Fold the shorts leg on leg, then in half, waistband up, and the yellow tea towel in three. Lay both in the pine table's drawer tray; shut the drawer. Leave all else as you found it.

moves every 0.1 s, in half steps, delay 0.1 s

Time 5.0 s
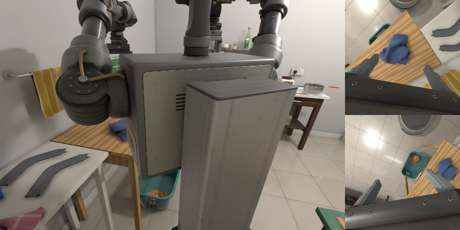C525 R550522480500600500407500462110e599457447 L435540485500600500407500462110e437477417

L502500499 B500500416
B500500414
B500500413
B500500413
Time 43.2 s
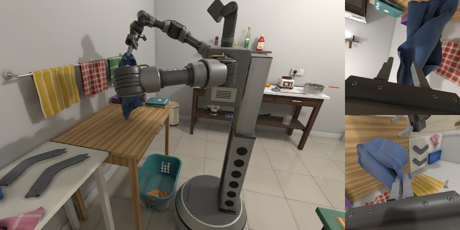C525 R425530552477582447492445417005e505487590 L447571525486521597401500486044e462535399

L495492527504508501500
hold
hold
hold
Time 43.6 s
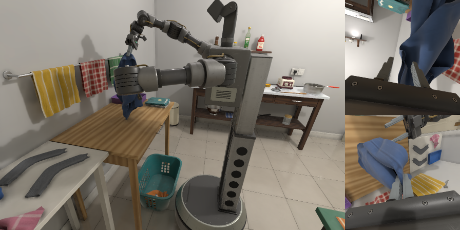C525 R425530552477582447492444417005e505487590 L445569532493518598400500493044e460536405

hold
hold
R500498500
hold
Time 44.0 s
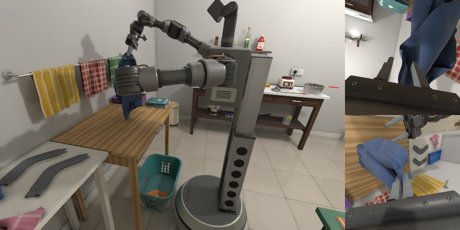C525 R425530552477582447492444417005e505487590 L445569532493518598400500493044e461536405

hold
hold
hold
hold
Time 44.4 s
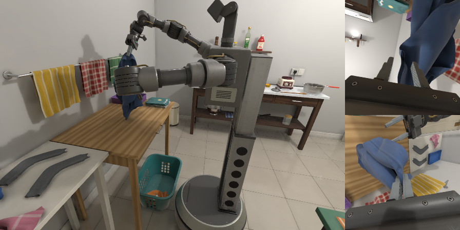C525 R425530552477582447492444417005e505487590 L445569532493518598400500493044e460536405

hold
hold
hold
hold
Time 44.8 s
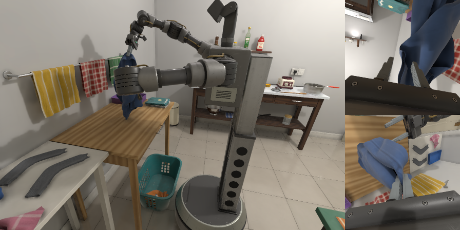C525 R425530552477582447492444417005e505487590 L445569532493518598400500493044e460536405

hold
hold
hold
hold
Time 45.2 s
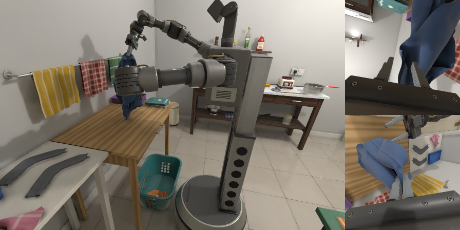C525 R425530552477582447492444417005e505487590 L445569532493518598400500493044e461536405

hold
hold
L501502510
L501504523
L500506538
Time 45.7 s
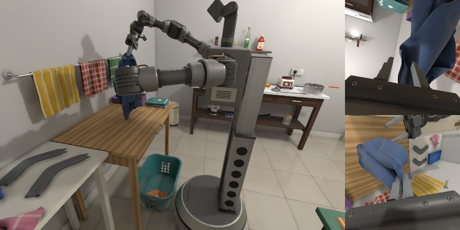C525 R425530552477582447492444417005e505487590 L445569533493518598400500493044e460537405

L500508549
L499508553
L501508552e494504551
L502506542
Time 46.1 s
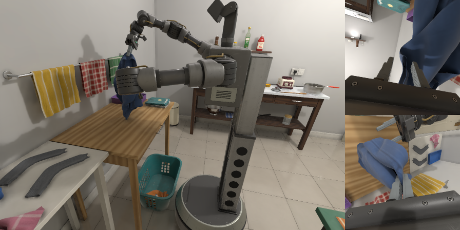C525 R425530552477582447492444417005e505487590 L445571542493518598400500493044e459539414

L502504531
L501500516
hold
hold
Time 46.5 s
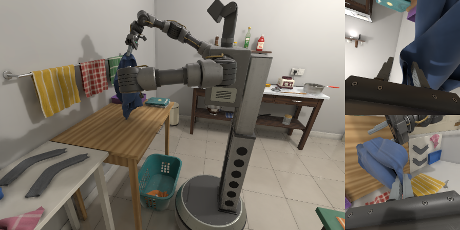C525 R425530552477582447492444417005e505487590 L445572549493518598400500493044e458540421

hold
hold
L500500500500500500460
L500500500500500500460
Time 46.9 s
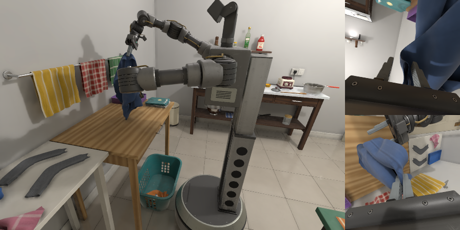C525 R425530552477582447492444417005e505487590 L445572548493518598400500493044e458540421

L502500499500500500460
L502500499500500500469
hold
hold
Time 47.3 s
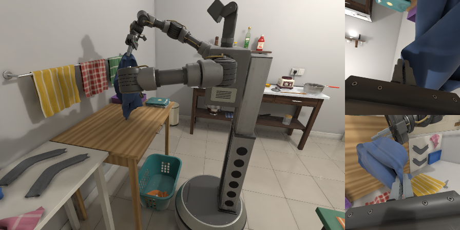C525 R425530552477582447492444417005e505487590 L445572548493518598400500493003e458540421

hold
hold
hold
hold
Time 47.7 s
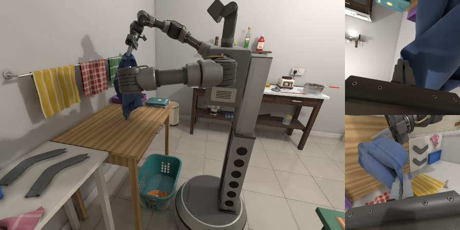C525 R425530552477582447492444417005e505487590 L445572549493518598400500493003e458540421

hold
hold
hold
hold
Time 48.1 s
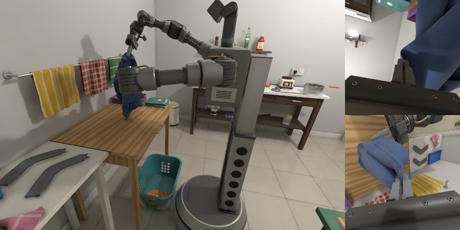C525 R425530552477582447492444417005e505487590 L445572549493518598400500493003e458540421

hold
hold
L495492485494498502500
L487482468489498504500
L477470446479498507500
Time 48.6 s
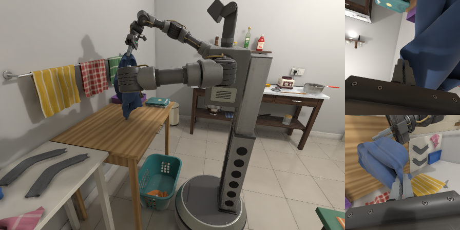C525 R425530552477582447492444417005e505487590 L444571547492520598400499492003e458539420

L475464433474496509500e504408456
L471458428468496513500
L471458434467496514500
L470458445466496512500
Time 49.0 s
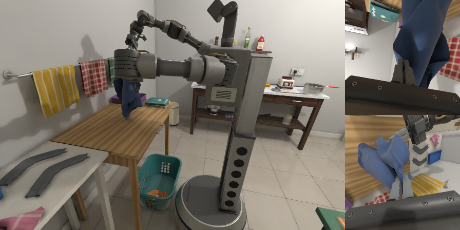C525 R425530552477582447492444417005e505487590 L440565535488534593401492491003e459522411

L473458452468494511500
L474458460469494515500
L475456464470496517500e525410512
L474456469470496517500
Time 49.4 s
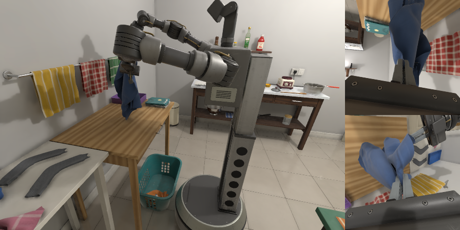C525 R425530552477582447492444417005e505487590 L433556524481554582403479491003e463505408

L475456470468496517500
L474456473468496517500
L474454475470496519500
L473454477470496519500
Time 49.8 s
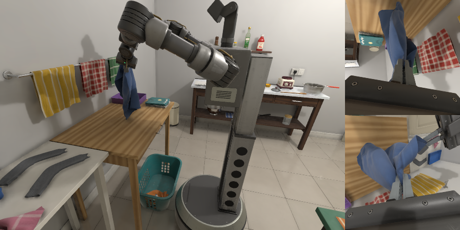C525 R425530552477582447492444417005e505487590 L428547518472568568406467494003e469488413

L474454479470496519500
L475454483470494517500
L476454487470494517500
L480462492475496515500
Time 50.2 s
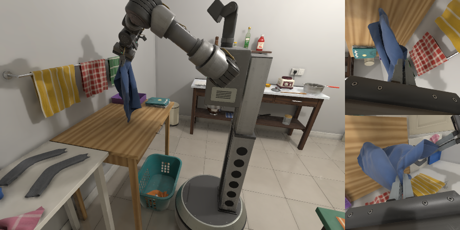C525 R425530552477582447492444417005e505487590 L423538514461576552411455499003e475476420

L486472496482498510500
L493486498491498505500
L497494497497500503500e510486511
Le505492502
